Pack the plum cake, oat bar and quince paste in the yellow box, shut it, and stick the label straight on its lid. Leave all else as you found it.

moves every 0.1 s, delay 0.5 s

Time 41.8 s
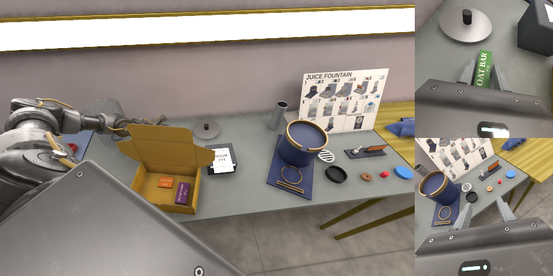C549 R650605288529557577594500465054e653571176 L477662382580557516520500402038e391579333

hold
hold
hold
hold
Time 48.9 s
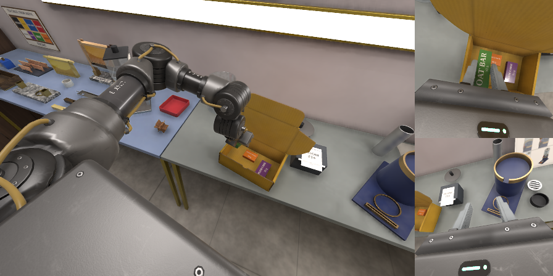C549 R649606289529557577594500465054e653571177 L539632360532584545582500442030e469556361

L504541507492500505500e503524497
L504538506493500504500e503526496
L502531504494500503500e502523496
L500523501496500503500
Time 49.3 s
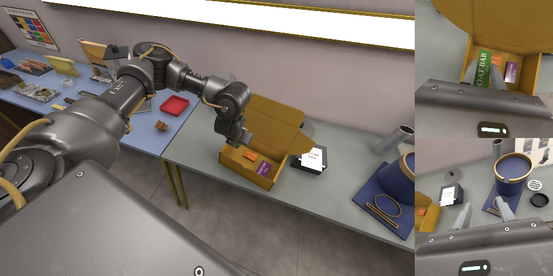C549 R649605289529557577594500465054e653571177 L539635360530585543582500442030e470556361

L499517497497500502500
L497513495496500503500
L496513494494500504500
L496513494493500504500
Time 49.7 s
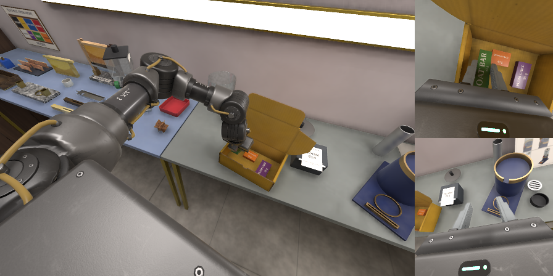C549 R649605288529557577594500465054e653571176 L541651363524591534582500442030e471566359

L497511496494500504509
L498506498
L499502498499500501500
hold
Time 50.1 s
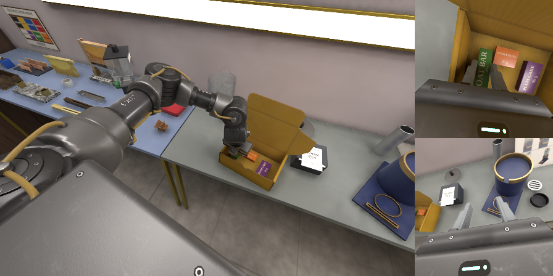C549 R649605289529557577594500465054e653571177 L540659361519595527582500442030e473570358

hold
hold
L500488501501500499500
L500475500504500497500
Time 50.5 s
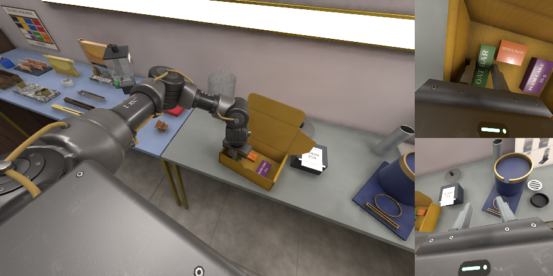C549 R649605289529557577594500465054e653571177 L539662360515596522582500442039e474571358

L499464498508500494500
L496460496511500492496
L493457498513502491500
L490460501513504491500
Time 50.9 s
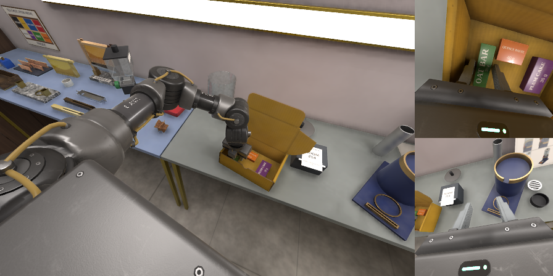C549 R649605289528557577594500465054e653571177 L539661360515596522582500442039e474570358

L485468510509509492500
L479477520505514494500e439490504
L476487526501517497500
L476493528500519499500
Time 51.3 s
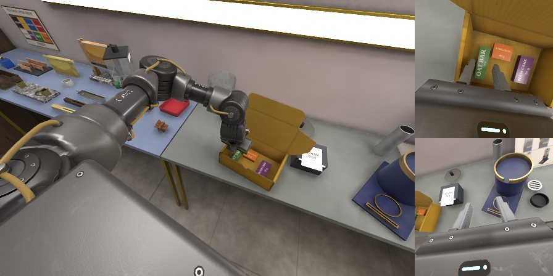C549 R649605289528557577594500465054e653571177 L538642359528589537581500441035e468562360

L478498528501519499500
L480502527502519499500
L479505526502519499500
L479506525501519498500
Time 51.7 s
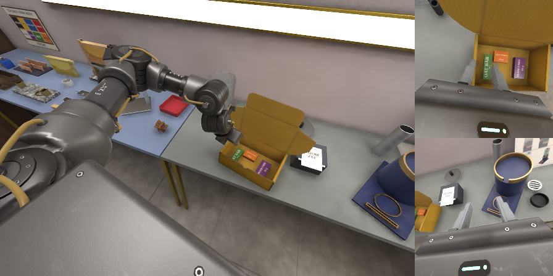C549 R649605289528557577594500465054e654571177 L529634367541584536567499426035e447558362

L479507523501518498500
L480507521500518499500
L484505515500515499500
L488504511500511500500
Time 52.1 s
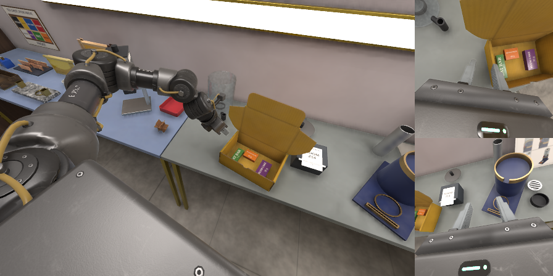C549 R649605289528557577594500465054e653571177 L520635379550583525545500410035e427560358

L494503505500506500500
L498501502
hold
hold
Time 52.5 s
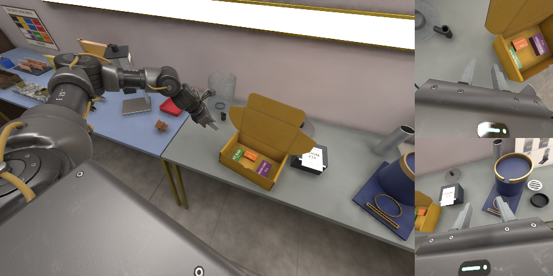C549 R649605289529557577594500465054e654571177 L514637386556582513524499403035e420560355

hold
R500497500e500496500 L500496500e500494500
R500491500e500490500 L500491500e500488500
R500484500e500484500 L500484500e500482500
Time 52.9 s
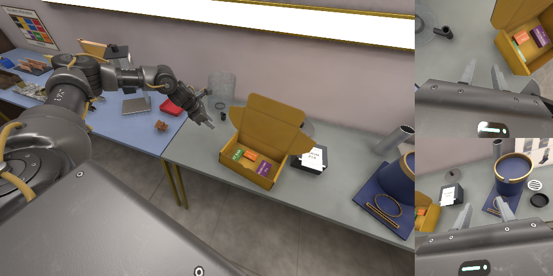C549 R649605289529557577594500465054e653571177 L512638387557582510519499402035e419560355

R500478499e500480500 L500479500e500480500
R500473500e501477501 L500473500e499477500
R500474500e501477501 L500474499e499477500
R499477500e500478501 L500477500e499478500
R499479500e500479500 L500480500e500478500
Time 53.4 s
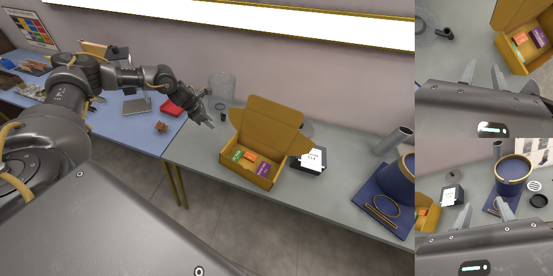C549 R649605289529557577594500465054e653571177 L512638387557582510519499402035e419560355

R500480500e500479500 L500480500e500478500
R500479500e500479500 L500478500e500479500
R500478500e500478500 L500478500e499479500
R500479500e500479500 L500479500e500479500
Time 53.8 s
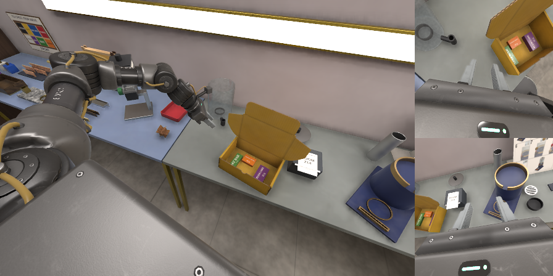C549 R649604289529557577594500465054e654572177 L512636387557582510519499402035e419560355

R500479500e500479500 L500479500e500479500
R500480500e500480499 L500480500e500479500
R500479500e500479500 L500479500e500478500
R500479500e500479500 L500479500e500479500
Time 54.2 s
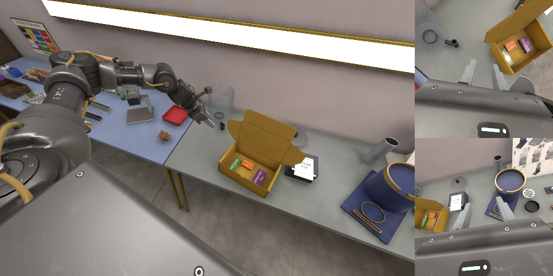C549 R649604289528557577594500465054e654571177 L512636387557582510519499402035e419559355

R500479499e500479500 L500479499e499480500
R500481499e500481499 L500482500e499481500
R500486500e499484499 L500486500e500484500
R500492500e499488498 L500491500e501488500
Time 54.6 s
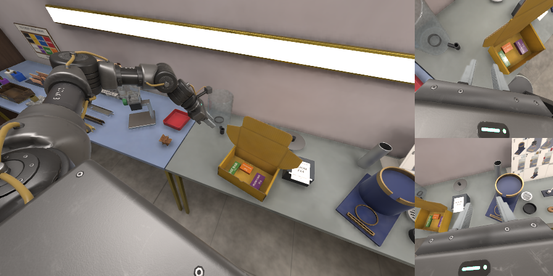C549 R649604289528557577594500465054e654571177 L512636387557582510519499402035e419559355

hold
R500500500
L500500500
hold
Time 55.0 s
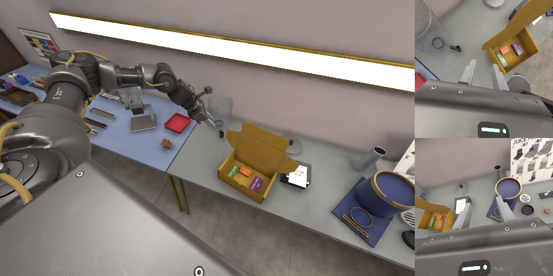C549 R650604289529557577594500465054e654572177 L512637387557582510519499402035e419560355

hold
B500500499
B500500492
B501500482
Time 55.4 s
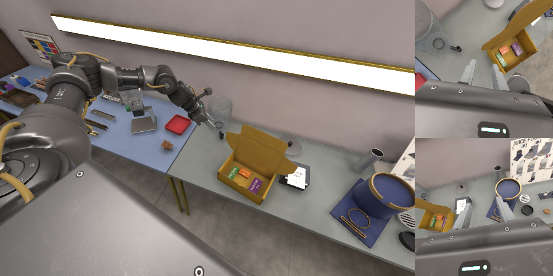C549 R649605289529557577594500465054e653571177 L512638387557582510519499402035e419560355

B501500478
B501500487
hold
hold
hold
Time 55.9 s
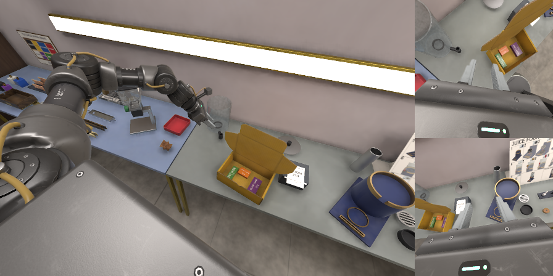C549 R650605289529557577594500465054e654571177 L512638387557582510519499402035e420559355

hold
hold
hold
hold
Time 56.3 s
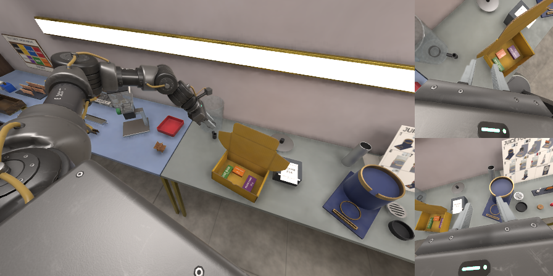C549 R649605289528557577594500465054e653571177 L512638387557582510519499402035e419560355

hold
hold
R493505507499496500481 L500501501500504500500
R487512514498491499500 L501502501501508500500
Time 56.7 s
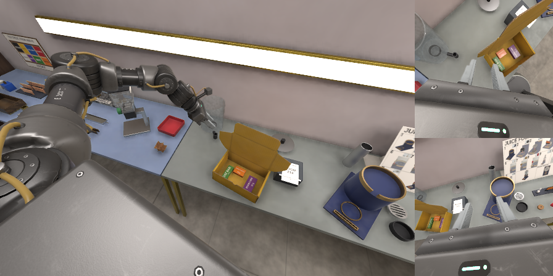C549 R649605289529557577594500465054e653571177 L512637387557582510519499402035e419559355

R482519521497486499500 L502503501502513501500
R478523525496484499500 L502504502502516501500
R475525528496482498500 L502505503502517501500
R473525528496482498500 L501506503501518501500
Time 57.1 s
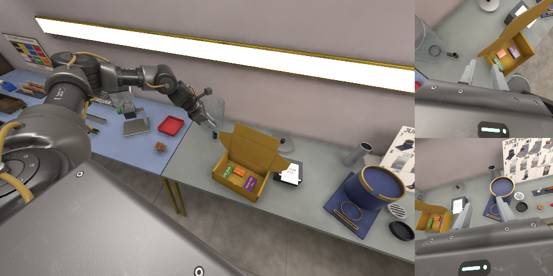C549 R648606291526558577595500469054e654572178 L512638388557582508516499401035e420560356

R473525527496482498500 L501508504500518501500
R474525527496481499500 L501509507500518500500
R475525527496481499500 L503513509500518500500
R475525527496482498500 L504517510499518500500
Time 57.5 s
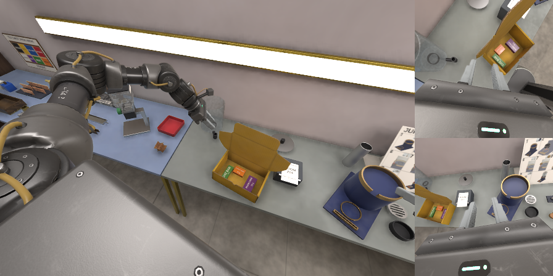C549 R639615300511561578599497489035e653579187 L512639388557582499496502400035e423559357

R475525526495482498500 L507525510498517499500
R474525526495482498500 L509532510498516498500
R474525526496482498500 L510531508499512498500
R474525526496482499500 L508525506500508498500
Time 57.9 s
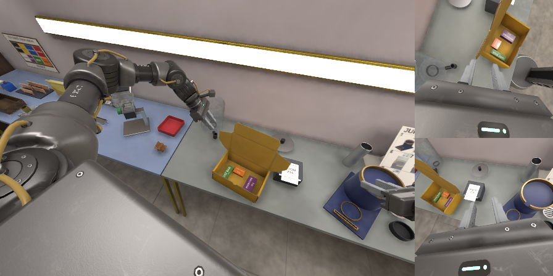C549 R629625311491566575599495516035e651587200 L513643391554583485470502405035e434560360

R475524525496482499500 L504514503500504498500
R475523524496482498500
R475524524495482498500
R475525525495482498500
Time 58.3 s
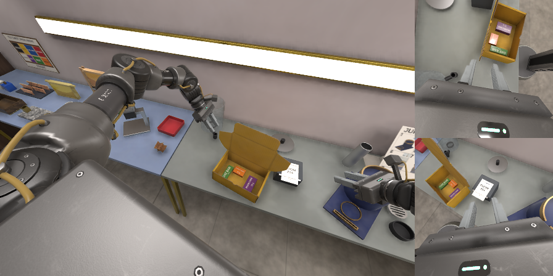C549 R616638324473572564589494545035e647591216 L517656395551580470448501415035e455567361

R476525525496482498500
R477524524496483498500
R482519520497486498500
R487514514497490499500 L500499500
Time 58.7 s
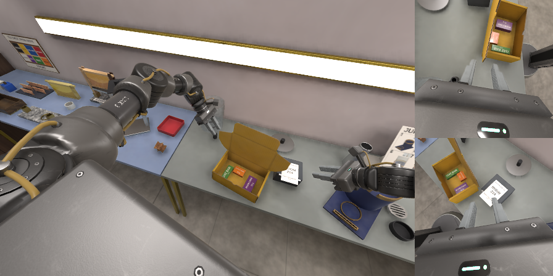C549 R607647333460576552576496565035e640591236 L518659395551580468446501416035e461571360

R494507507498495499500
hold
hold
hold
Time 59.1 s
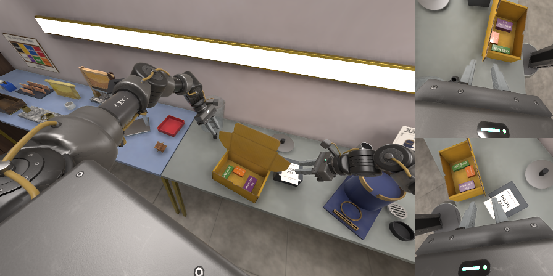C549 R597657343450579535556498583035e627587258 L518659395551580468446501416035e460570360

hold
R497505502 L503506498
R493510504 L507511496
R491514506 L510514494
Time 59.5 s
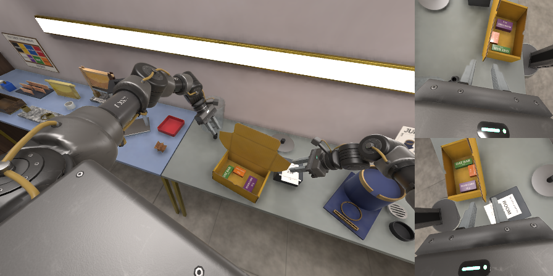C549 R596658345450580533554499584035e622585264 L518658396551580469446501416035e461571360

R492515507 L511514494499500501500
R492515505 L510515494
R493512504 L509512495
R496507503 L505507496
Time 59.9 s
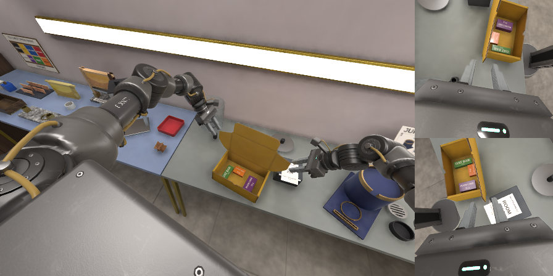C549 R595661346450580533554499584035e620585265 L520661394551580468446501416035e462572359

R498502501499500501500
hold
R500499500500500500465 L499500500500500500465
hold
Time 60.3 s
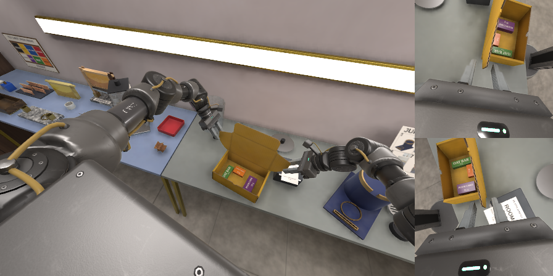C549 R592666348450580533554499584035e614587269 L523667392551580467446500416035e467577357

hold
R500500499 L501499500
hold
hold
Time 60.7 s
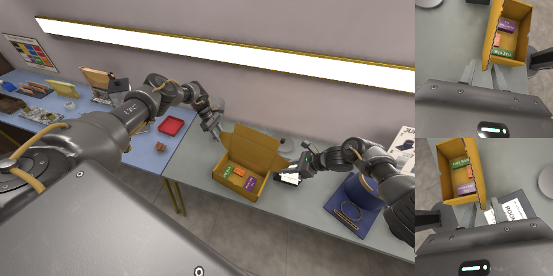C549 R591667348449580533554500584027e612587270 L524667392551580468446500416035e468577357

hold
hold
R498501498500504500500 L499500498500496500500
R497501496500509500500 L498500496500491500500
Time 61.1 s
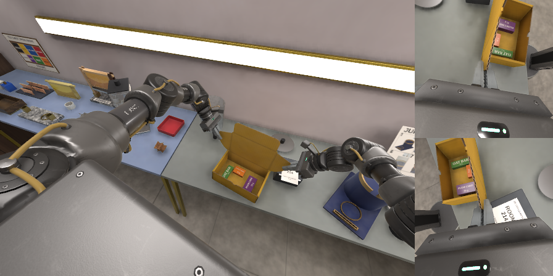C549 R591667348450580533554500584002e612587270 L524667392551580468446500416002e468577357

R495501494500514500500 L497501493500487500500
R494501494500517501500 L496500492500483499500
R493501494500518501500 L497500491499481499500
R492501495500519501500 L498500491499481499500
R492501495501519501500 L498500491499481499500
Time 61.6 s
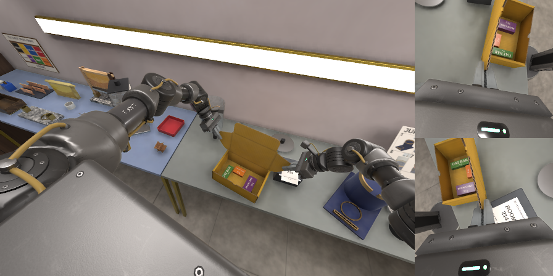C549 R591667348452580536559500581003e616590265 L523667391552580471451500413002e462577358

R491501495501519501500 L499500491499481498500
R491501496501519501500 L499501490499481498500
R490501496501519500500 L500501490500481498500
R490502497502519500500 L500501490501482498500
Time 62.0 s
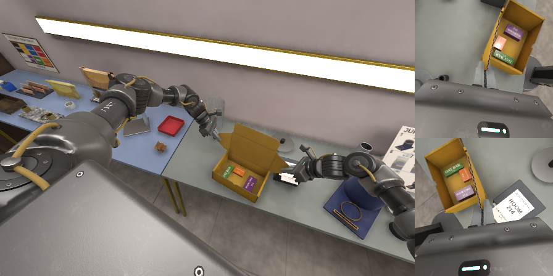C549 R588667345465580548580499560002e623599253 L522667388558581488478501402002e444577358

R490502497503519500500 L501501490501482497500
R489502497503518500500 L502501490501482497500
R489502497503518500500 L502502489502482497500
R489503498504518499500 L503502489502482496500
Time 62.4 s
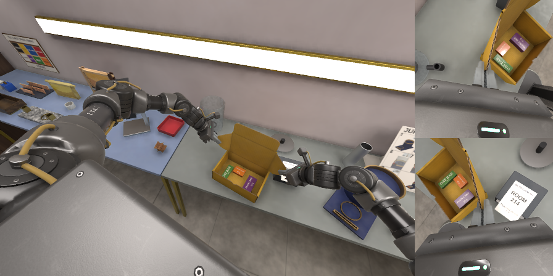C549 R585667343480580557593498536002e623606246 L521667384560580506507502400002e432581355

R489503498504519499500 L503502489502482496500
R488503499505518500500 L503502490502483495500
R489503499505518500500 L504503491503483495500
R489504499506518499500 L505503490503483495500
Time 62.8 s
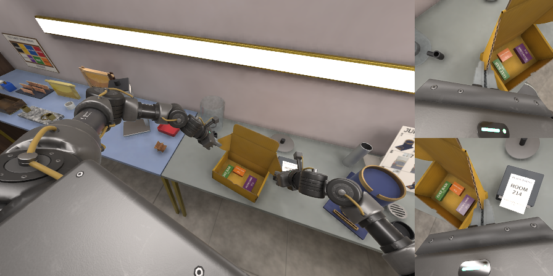C549 R581667341497577563599496510002e619613242 L522668380559577524533504406002e426585352

R489504499506518499500 L505503490503483494500
R489505500507516499500 L504504490504484493500
R489505500508516499500 L504505490505484492500
R490507499510515498500 L504506490506485491500
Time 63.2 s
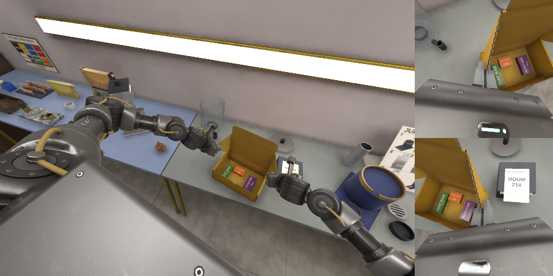C549 R577668341513573567599495486002e613619241 L523669376555573540554505416002e425591348

R490508498512514497500 L504507491508487490500
R492510498513511495500 L502510491510490490500e522529484
R493512497514508493500 L500511492511492490500
R496514496516504491500 L499513493514496490500
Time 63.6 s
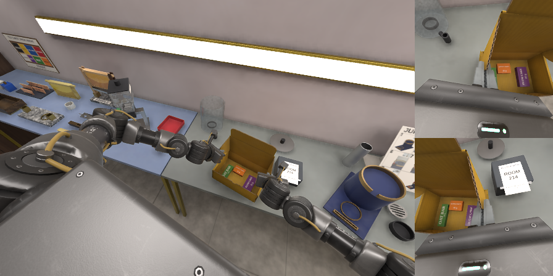C549 R573670340531566568592497461002e609617249 L524670372549566557574503433002e427601344

R498513496515500490500 L497513494515500491500
R499511496512498491500 L496510496513502494500
R500508497508498493500 L497506498509503497500
R501504499504498496500 L499503499505502499500
